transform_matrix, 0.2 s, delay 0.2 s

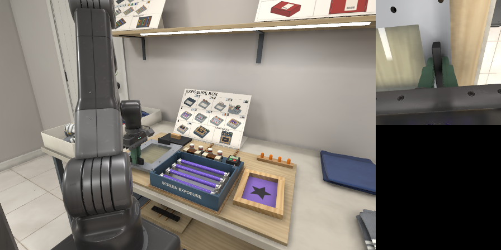R 394 237 849, -2 -1 -100, -100 -7 2, 12. Base. Camera -158 -326 1286, 82 46 -34, 49 -87 0
matrix: 0.071 -0.997 -0.017 0.394 -0.997 -0.071 -0.005 0.237 0.004 0.018 -1.000 0.849; gripper: 0.012
base: 0.000 0.000 0.000

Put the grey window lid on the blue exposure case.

matrix: 0.207 -0.978 0.003 0.397 -0.978 -0.207 -0.001 0.209 0.001 -0.003 -1.000 0.925; gripper: 0.000
